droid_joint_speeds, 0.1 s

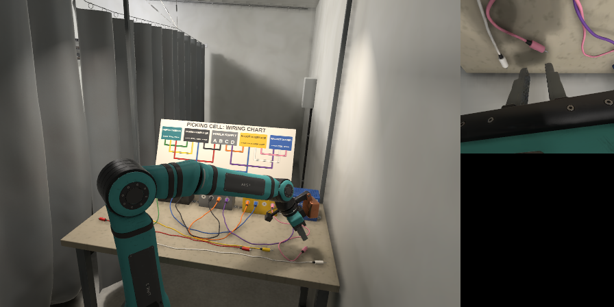R joints 55 -11 120 -18 45 34, 350 -490 80, 9 -49 -87, 98 18 -1, 26. Base. Camera -642 -194 721, 95 -1 -31, 0 -100 3

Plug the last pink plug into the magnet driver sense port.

[0.19, 0.01, 0.08, 0.66, -0.25, -1.24, 0.77, 0.000, 0.000, 0.00]
